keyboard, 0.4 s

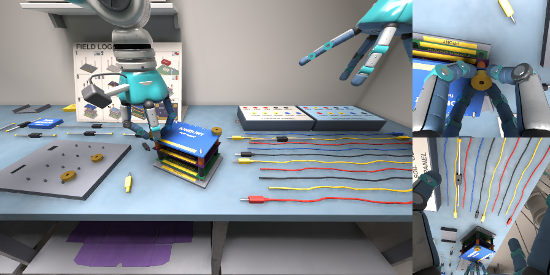R 301 58 307, -15 99 -2, -56 -10 -82, 116, tips 0 -65 123, 96 0 109, 0 65 123, -96 0 109. L -113 162 256, 0 100 0, -89 0 -46, 20, tips 0 17 122, 17 0 122, 0 -17 122, -17 0 122. Base. Head 0 34. Camera 263, 0 57 83, 100 0 0

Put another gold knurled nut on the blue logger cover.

R> x1 L> q21 z6 thumb 0 3 0 index 3 0 0 middle 0 -3 0 ring -3 0 0
